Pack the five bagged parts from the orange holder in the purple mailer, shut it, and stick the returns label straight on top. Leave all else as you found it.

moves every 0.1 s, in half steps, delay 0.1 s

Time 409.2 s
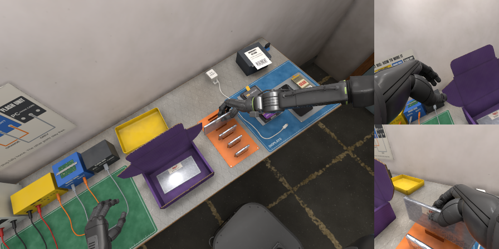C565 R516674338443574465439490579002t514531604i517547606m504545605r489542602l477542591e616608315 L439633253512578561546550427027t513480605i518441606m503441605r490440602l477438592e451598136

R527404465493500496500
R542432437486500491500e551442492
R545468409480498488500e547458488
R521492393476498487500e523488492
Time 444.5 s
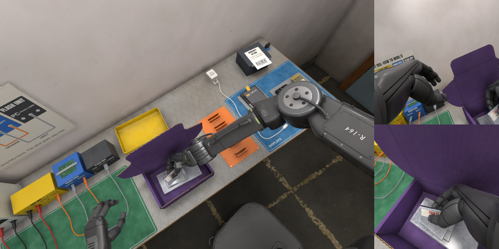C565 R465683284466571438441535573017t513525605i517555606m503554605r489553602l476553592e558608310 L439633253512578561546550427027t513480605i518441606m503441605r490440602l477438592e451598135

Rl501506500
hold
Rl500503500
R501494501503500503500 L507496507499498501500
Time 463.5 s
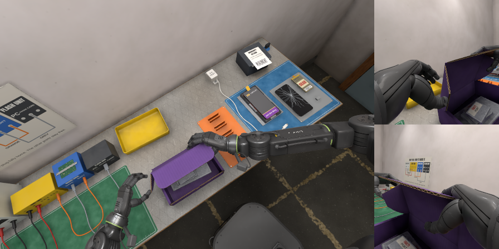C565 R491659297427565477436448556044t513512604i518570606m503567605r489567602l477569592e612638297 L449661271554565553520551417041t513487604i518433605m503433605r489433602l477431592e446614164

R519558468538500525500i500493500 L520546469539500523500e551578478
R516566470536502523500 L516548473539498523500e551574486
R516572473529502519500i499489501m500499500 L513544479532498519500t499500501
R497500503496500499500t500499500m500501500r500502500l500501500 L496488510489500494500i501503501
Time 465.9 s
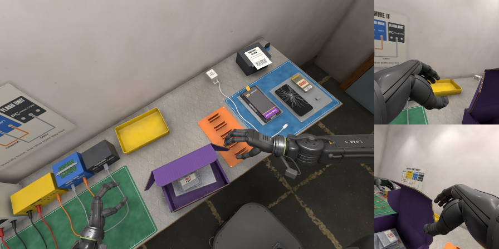C565 R521650294424564487441441555052t513507604i518571606m503572605r489571602l477574592e642630283 L427656266557554562551535422041t513487604i518434606m503433605r489433602l477431592e445611162

R487564401472516480500e474554453 L496498501499498499500
R461564412472516480500
R436560429472514480500
R419550448475512480500
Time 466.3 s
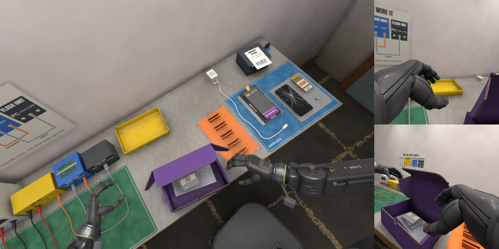C565 R520661277431570484442459570052t513507604i518571606m503572605r489571602l477574592e639638274 L426655267557554562553532422041t513487604i518434606m503433605r489433602l477431592e445610163

R423538467479510484500
R438526479486506489500
R463514488490504493500
R484506496
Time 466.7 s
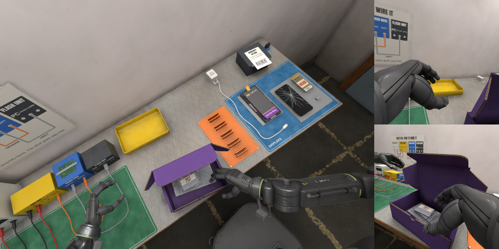C565 R505670269437575478443475579052t513507604i518571606m503572605r489571602l477574592e621652268 L425655267557554562553532422041t513487604i518434606m503433605r489433602l477431592e445610163

hold
hold
hold
hold
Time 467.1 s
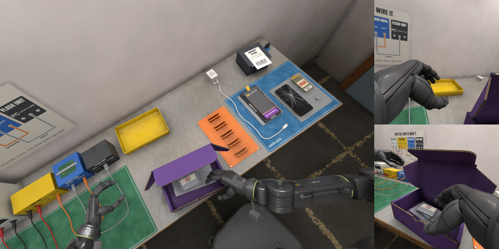C565 R504670268438575477444477579052t513507604i518571606m503572605r489571602l477574592e620652268 L426655267557554562553533422041t513487604i518434606m503433605r489433602l477431592e445610163

hold
hold
R504500501 L503498500
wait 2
L503498500
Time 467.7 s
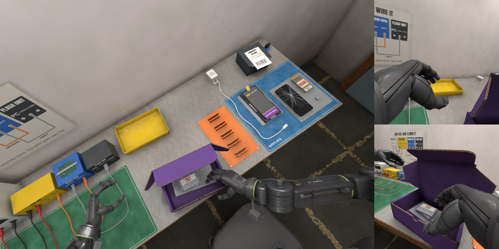C565 R504671269438575477444477579052t513507604i518571606m503572605r489571602l477574592e620652268 L426655267557554562553533422041t513487604i518434606m503433605r489433602l477431592e445610163

hold
Rt500501500m500499500r500499500
R499506496500504500500t500506500i500495500m500494500r500494500l500495500
R492516491501508499500t500512500i500489500m500488500r500488500l500489500
R486528486501512499500t500512500i500489500m500488500r500488500l500490500
R485542484501514499500t500510500i500492500r500493500l500491499e477518453
R487548487501512499500t500503499i500497499m500498499r500495500l500494500e482514459
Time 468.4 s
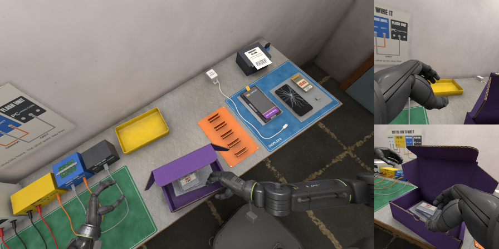C565 R503673268437575480447477581032t513517605i518562606m503561606r489561602l477564592e618654264 L426655267557554562553533422041t513487604i518434606m503433605r489433602l477431592e445610163

R494546494t500499500i500497500m500497500r500498500l499500500
R500540497t500499500i500499500m500499500r500498500l500498500
R503536500t500506499i500496499m500498499
R504526499t500502500i500498500m500498500l500498500
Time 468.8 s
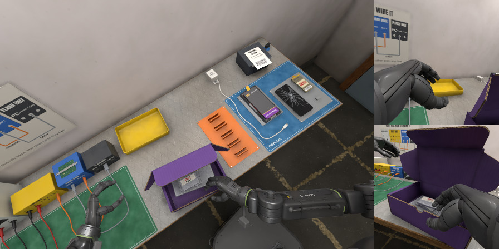C565 R501681266437576484451477584025t513520604i518558605m503557605r489557602l477560592e616656258 L426655267557554562553533422041t513487604i518434606m503433605r489433602l477431592e445610163

Rt500502500m500499500
Rt500506499i500496500m500498500
Rt500502500i500499500m501500500
Rt500499500i500501500
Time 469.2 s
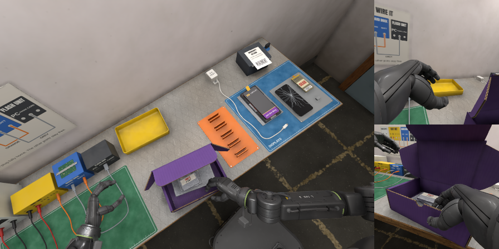C565 R501685266437576484451477584019t513524604i518555605m503556605r489556602l477558592e616656257 L426655267557554562553533422041t513487604i518434606m503433605r489433602l477431592e445610163

Rt500497501i500501500l500499500
Rt500502501i500495500m500496500r500496500l500495500
Ri500495500l500495500
Rt500505500i500495500m499495500r500496500l500495500
Rt500505500i500495500m500495500r500496500l500494500
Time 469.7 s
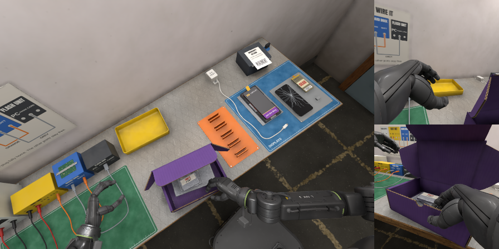C565 R501685266437576484451477584013t513526605i518551605m504553605r489553602l477554592e616656257 L426655267557554562553533422041t513487604i518434606m503433605r489433602l477431592e445610163

Rt500505500i500495500m500495500r500496500l500494500
Rt500505500i500495500m500495500r500496500l500494500
Rt500505500i500499500m500495500r500495500l500495500
Rt500506500m500495500r500495500
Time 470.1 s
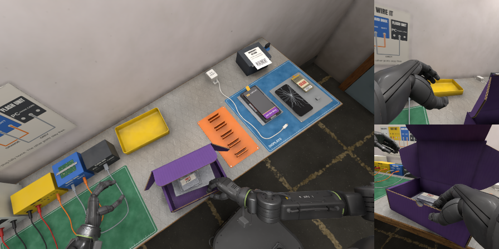C565 R501685266437576484451477584003t513531605i518547606m503547605r489549602l477547592e616656257 L426655267557554562553533422041t513487604i518434606m503433605r489433602l477431592e445610163

Rt500505498i499495498m500500499r500493500l500496500
Rt501513494i499490496m500499498
Rt502519490i499486494m500497497
Rt502520491m500496498
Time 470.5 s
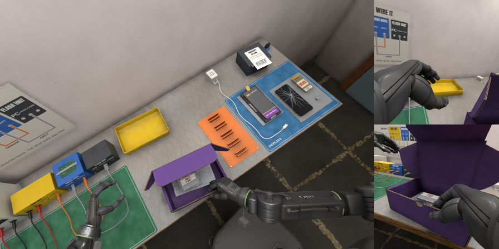C565 R501685266437576484451477584000t513534605i517546606m503545605r489542602l477542592e616656257 L426655267557554562553533422041t513487604i518434606m503433605r489433602l477431592e445610163

Rt502519492r501497499
R501498501t501518492r501496498
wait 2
R496498504500498500500
R484498510500494500500
